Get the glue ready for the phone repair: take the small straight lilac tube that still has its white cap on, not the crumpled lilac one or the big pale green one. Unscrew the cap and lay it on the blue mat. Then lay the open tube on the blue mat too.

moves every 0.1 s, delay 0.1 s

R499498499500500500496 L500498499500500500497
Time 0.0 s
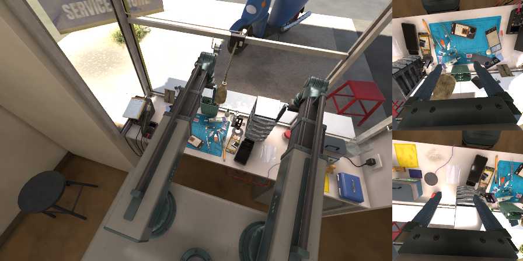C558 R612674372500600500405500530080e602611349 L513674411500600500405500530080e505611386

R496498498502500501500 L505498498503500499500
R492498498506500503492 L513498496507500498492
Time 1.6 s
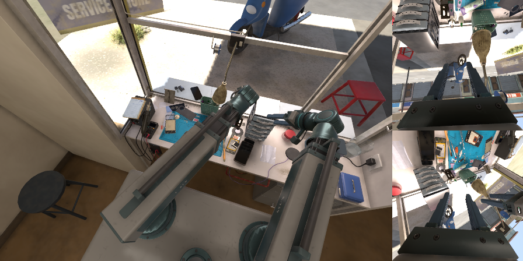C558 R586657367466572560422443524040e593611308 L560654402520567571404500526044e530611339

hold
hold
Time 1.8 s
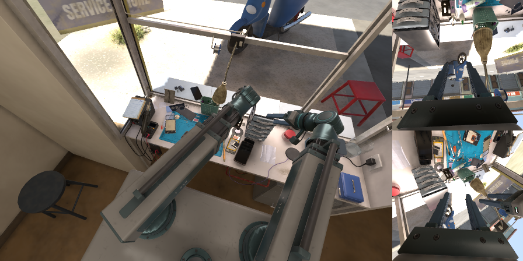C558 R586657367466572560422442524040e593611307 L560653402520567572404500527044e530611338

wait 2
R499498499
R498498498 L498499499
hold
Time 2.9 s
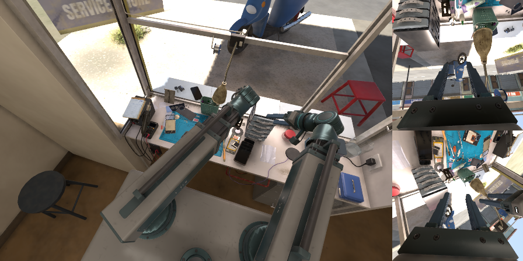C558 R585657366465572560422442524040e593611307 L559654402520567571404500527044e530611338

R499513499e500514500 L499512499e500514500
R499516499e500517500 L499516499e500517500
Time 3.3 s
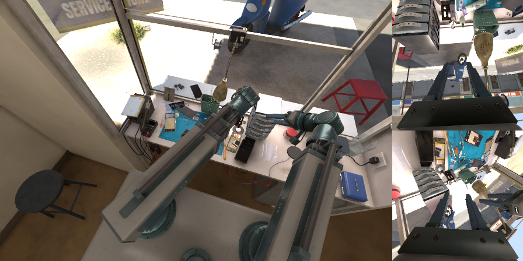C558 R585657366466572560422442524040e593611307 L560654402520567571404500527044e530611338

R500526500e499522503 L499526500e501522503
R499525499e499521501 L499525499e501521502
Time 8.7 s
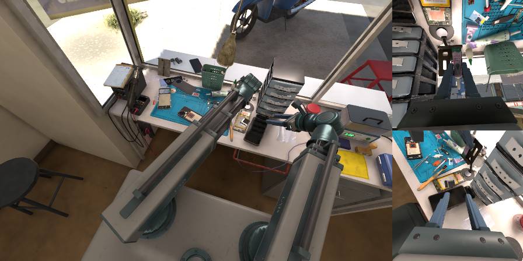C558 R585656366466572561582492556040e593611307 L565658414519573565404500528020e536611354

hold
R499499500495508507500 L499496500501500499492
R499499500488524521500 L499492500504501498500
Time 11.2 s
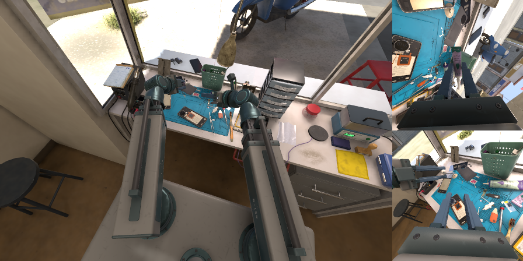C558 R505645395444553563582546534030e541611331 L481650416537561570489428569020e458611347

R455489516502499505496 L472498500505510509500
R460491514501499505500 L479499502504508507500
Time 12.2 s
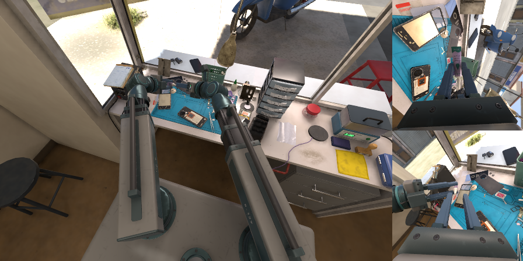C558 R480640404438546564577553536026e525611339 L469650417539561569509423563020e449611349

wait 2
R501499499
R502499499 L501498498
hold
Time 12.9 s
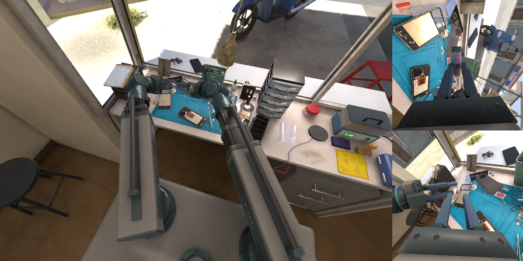C558 R480641404438546564577553536026e526611339 L469650417539561569509423563020e450611348

R500499499
R500503499e500504500 L500503499e499504500
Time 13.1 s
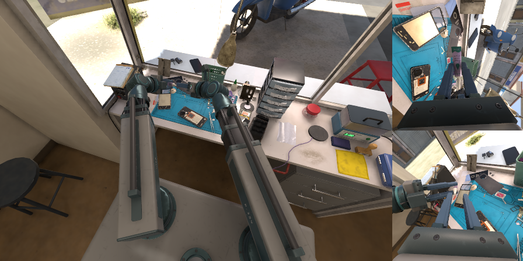C558 R480640404438546564577553536026e526611339 L469650417539561569509423564020e450611348

R500510499e500512500 L500510499e499512500
R500518499e500518500 L500519499e500518501
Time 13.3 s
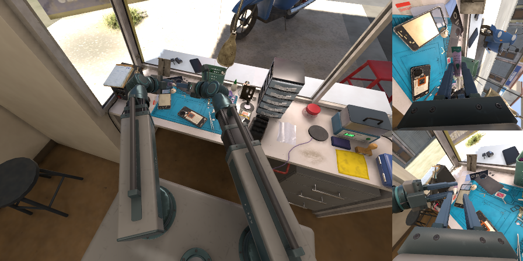C558 R480641404438546564577553536026e525612339 L469650417539561569509423563020e450612349

R500524499e499521501 L501524499e501521502
R501527499e499522502 L501527499e501522503
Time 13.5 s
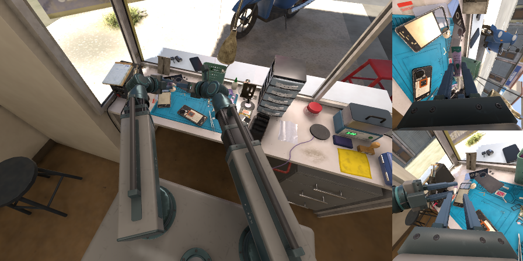C558 R480641404438546564577553536026e525613339 L469650417539562568509424564020e450613349

R501525499e499521501 L500525499e500521503
R501524499e500522501 L500524499e500522502
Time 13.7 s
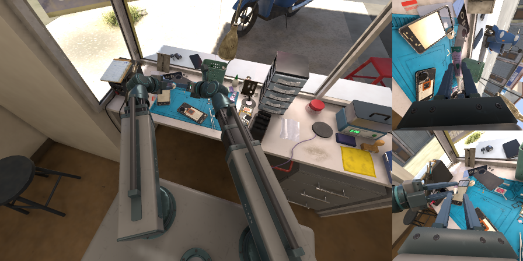C558 R480641404439548563577553535026e525613339 L469651417539563568509424565020e450613349

R500522499e500521500 L500523499e500521501
R500519499e500521500 L501520499e500521500
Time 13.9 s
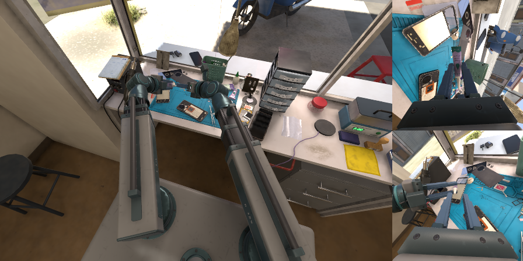C558 R480641404439548563577553535026e525613339 L469651417538563568509424565020e450613349

R500514499e501519499 L501514499e499519498
R501506499e501509499 L500506499501500499500e499509499
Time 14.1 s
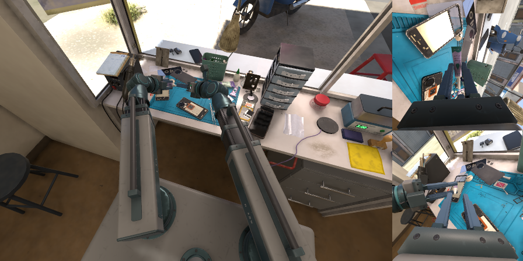C558 R480641404439547564577553536026e525612339 L469650417539562568509424564020e450612348

hold
hold
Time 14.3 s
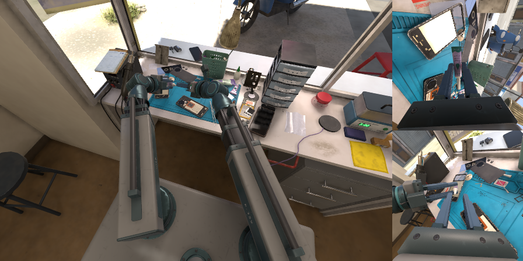C558 R480640404438546564577553536026e526611339 L469650417539561569509423564020e449611349

hold
hold
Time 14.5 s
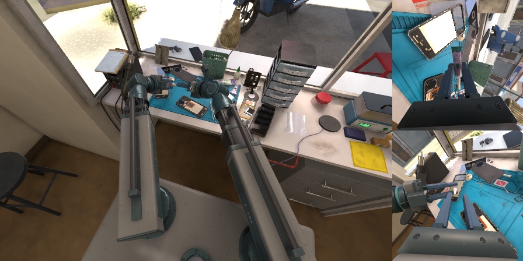C558 R480641404438546564577553536026e526611339 L469650417539561568509423564020e449611349

R495500501501499498495 L500498500500499499500
R489503504502498495494 L501499500499499499500
R486505508501498494500 L500499500498498498500
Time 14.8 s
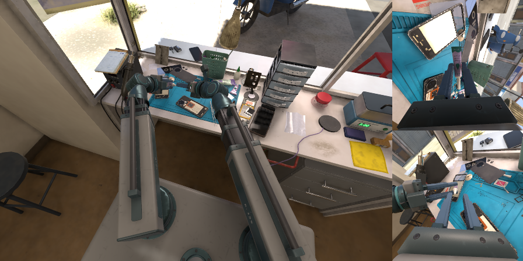C558 R479641404439547564578551537026e523611340 L469650417539561569507424564020e449611349

R486506510500498495500 L500498500498497496500
R488506510499497496500 L501498499498497496500
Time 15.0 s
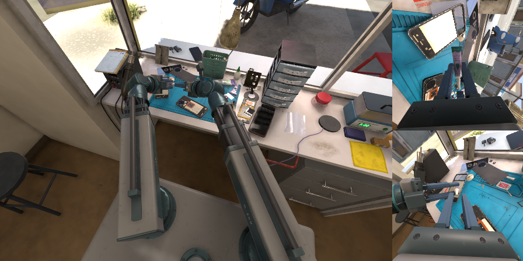C558 R475643406440549563579547539020e520611344 L469650417539562568505424565020e449611349

R492505508498497497500 L501499499499497498500
R495504506499498498500 L500499499499498498500
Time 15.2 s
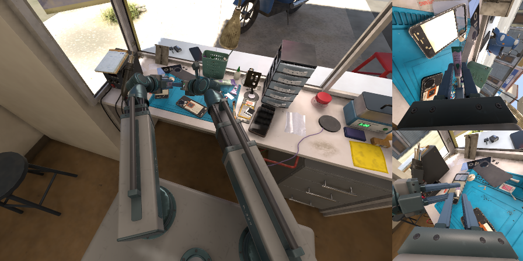C558 R473644409440552561580545540020e518611347 L469650417539561568501425567020e450611349

R496502504499499498500 L500498499499498498500
hold
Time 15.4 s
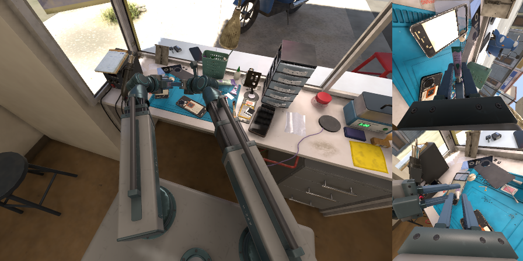C558 R472645410440553560580544540020e517611349 L469650417539562568499426567020e449611349

hold
hold
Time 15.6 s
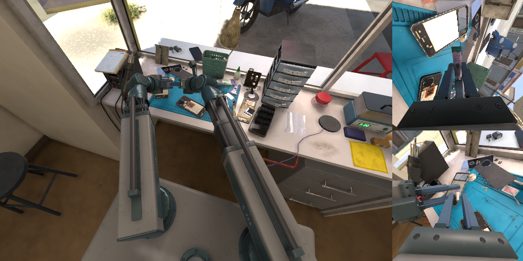C558 R472645410440554559580544540020e517611349 L469650417539561569498426567020e450611349

R500498499500500500492
hold
hold
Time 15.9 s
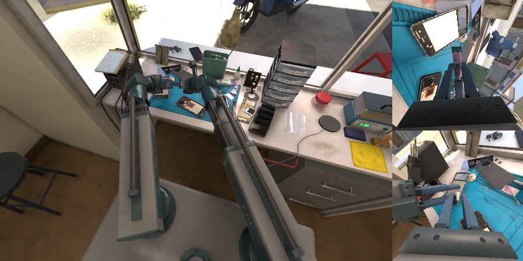C558 R471645410440554559580544540020e517611349 L469650417539561569498426567020e450611349

R501499499500500500495
hold
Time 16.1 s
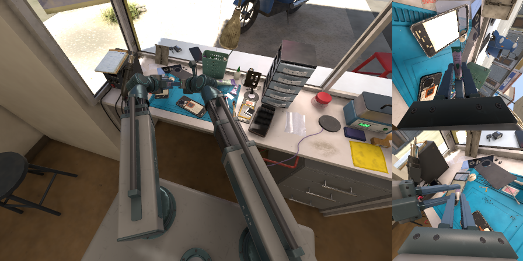C558 R471645410440554559580544540009e517611349 L469650417539561569498426567020e450611349

R500498499500499500497
R500498499
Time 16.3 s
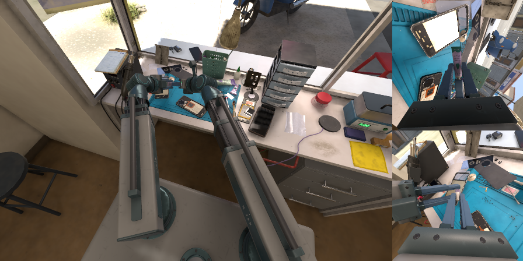C558 R472645410440554559580544540009e517611349 L469650417539561569498426567020e450611349

R500498499500500500497
R500498499508494493497
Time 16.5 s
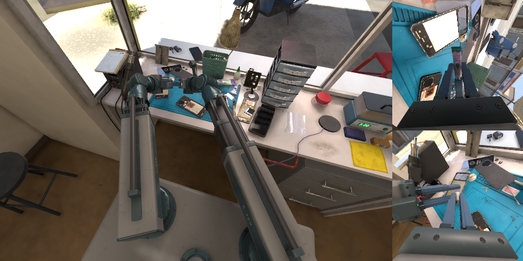C558 R471645410440554559580544541009e517611349 L469650417539561569498426567020e450611349

R500498499521482479497
R501499499529473470497
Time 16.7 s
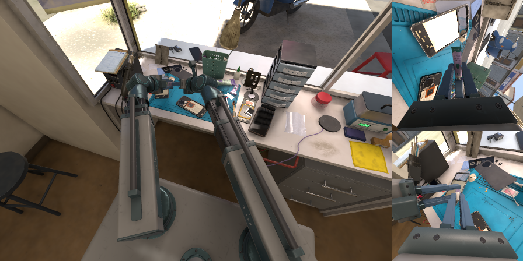C558 R471645410440554560580532551009e517611349 L469650417539561569498426567020e450611349

R501499499531471468497
R500498499532471468497
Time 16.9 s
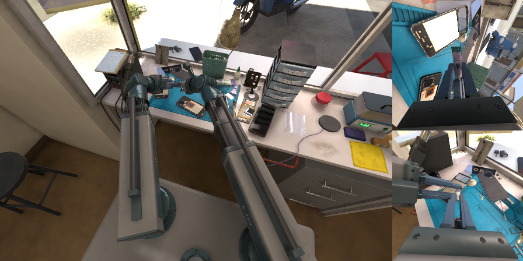C558 R472645410440554559570500571009e517611349 L469650417539562569498426567020e450611349

R500498499533471468497
R500498499532471468497
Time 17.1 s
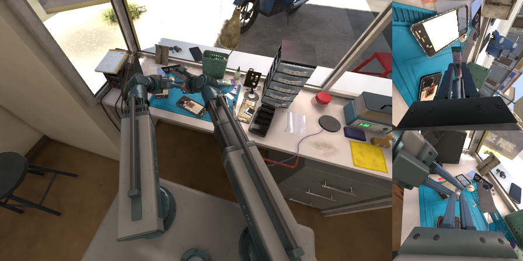C558 R472645410440554559549466580009e517611349 L469650417539561569498426567020e450611349

R500499499532471468497
R500499499532471468497
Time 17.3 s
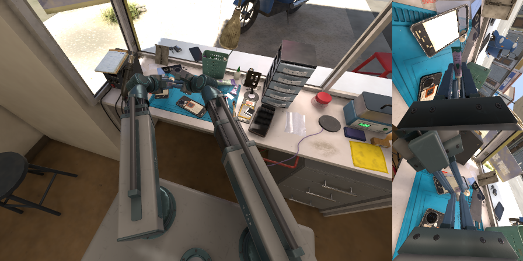C558 R471645410440554559519438576009e517611349 L469650417539561569498426567020e450611349

R500499499532471468497
R500498499532471468497
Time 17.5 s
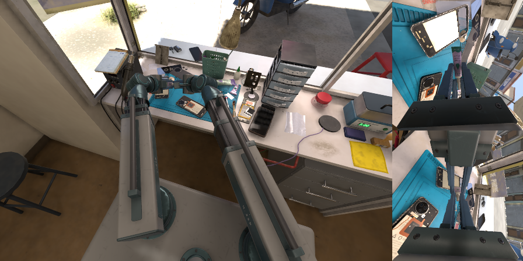C558 R471645410440554559486420559009e517611349 L469650417539562569498426567020e450611349

R500498499532471468497
R500499499532471468500
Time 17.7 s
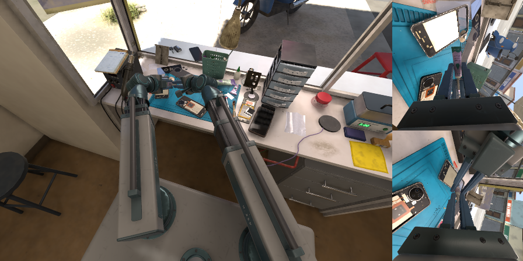C558 R471645410440554559456416532009e517611349 L469650417539561569498426567020e450611349

R500499499533471467497
R500499499533471467497
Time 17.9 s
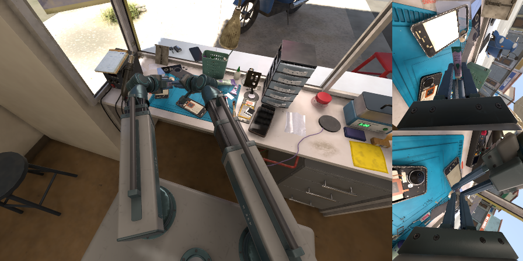C558 R472645410440554559433426499009e517611349 L469650417539562569498426567020e450611349

R500499499532471468497
R500499499532471468497
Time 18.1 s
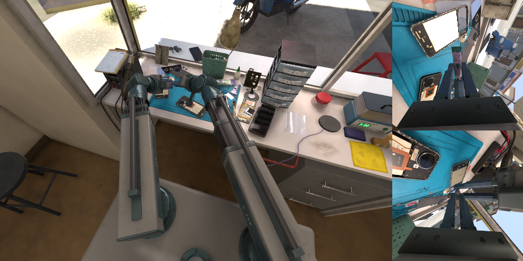C558 R472645410440554560421449467009e517611349 L469650417539562569498426567020e450611349

R500499499532471468497
R500499499532471467500
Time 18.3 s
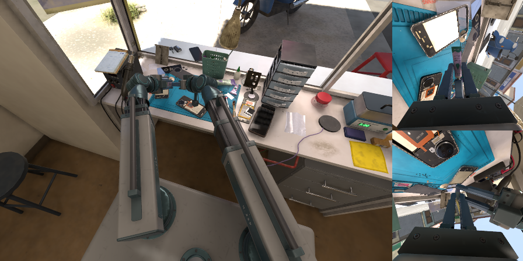C558 R472645410440554559422480440009e517611349 L469650417539562569498426567020e450611349

R500499499532471468500
R500498499532470467500
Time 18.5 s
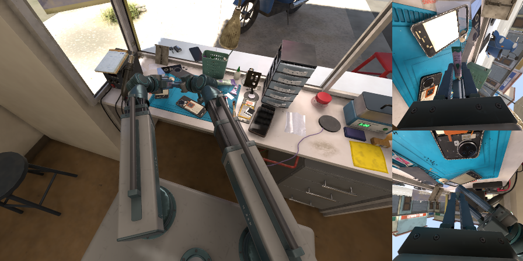C558 R472645410440554559432506427009e517611349 L469650417539562569498426567020e450611349

R500498499532471468500
R500498499532471468500
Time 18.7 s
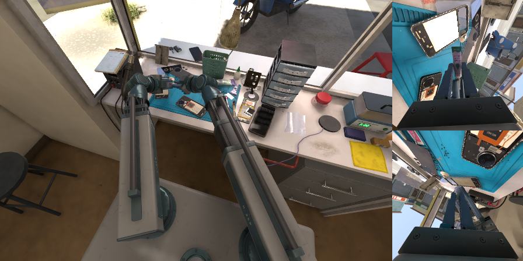C558 R472645410440554559463546420009e517611349 L469650417539562569498426567020e450611349

R500499499533471467500
R500499499533471467500
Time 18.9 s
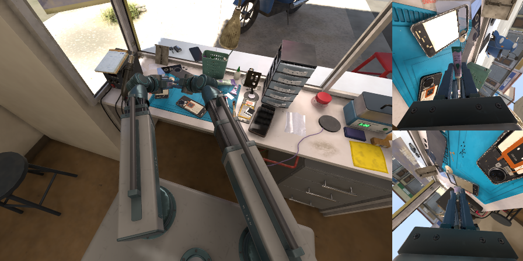C558 R472645410440554559494571430009e517611349 L469650417539562569498426567020e450611349

R500498499532471468500
R500498500531471468500
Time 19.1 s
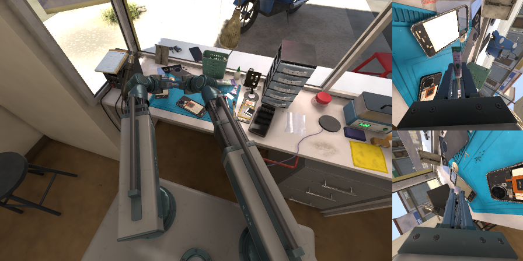C558 R472645410440554560527583452009e517611349 L469650417539562569498426567020e450611349

R500499500532471468500
R500498499525478475508
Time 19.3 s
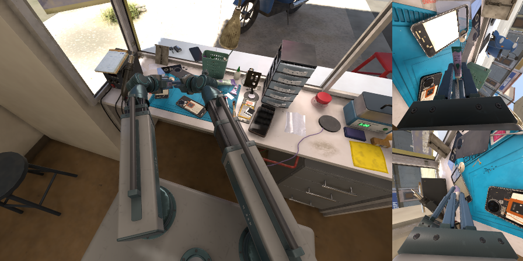C558 R472645410440554559555581482009e517611349 L469650417539562569498426567020e450611349

R500498499512490489500
R500499499503497497500
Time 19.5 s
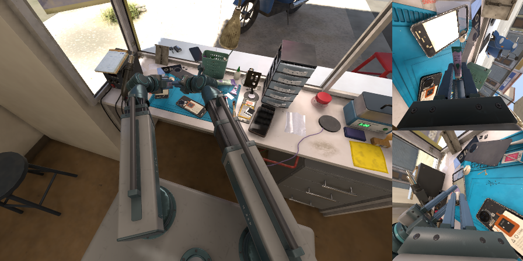C558 R472645410440554560568573503009e517611349 L469650417539561569498426567020e450611349

R500499500
hold
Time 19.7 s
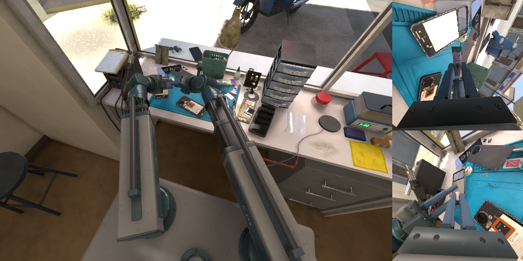C558 R472645410440554559569572504016e517611349 L469650417539561569498426567020e450611349

hold
hold
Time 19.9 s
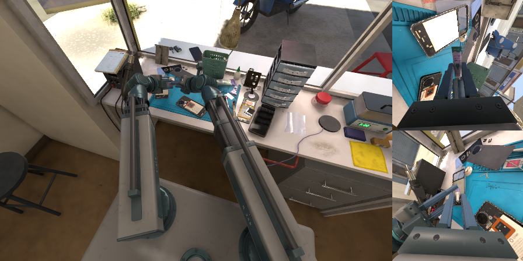C558 R471645410440554559569572504017e517611349 L469650417539561569498426567020e450611349

hold
R501498499486512514500
R500498499473525528500
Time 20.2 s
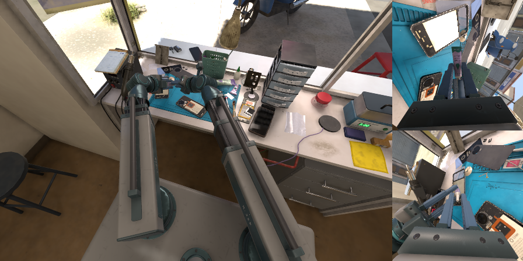C558 R472645410440554559562578493017e517611349 L469650417539561569498426567020e450611349

R500498499468529532500
R500499498468529532500
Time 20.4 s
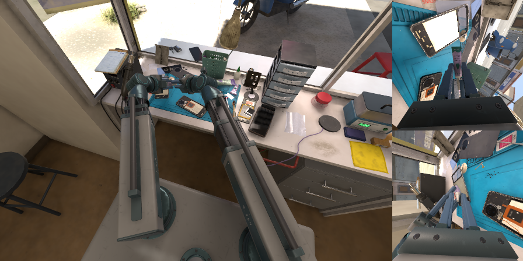C558 R471645410440554559544584469017e517611349 L469650417539561569498426567020e450611349

R501499499468529532500
R501498499468529532500
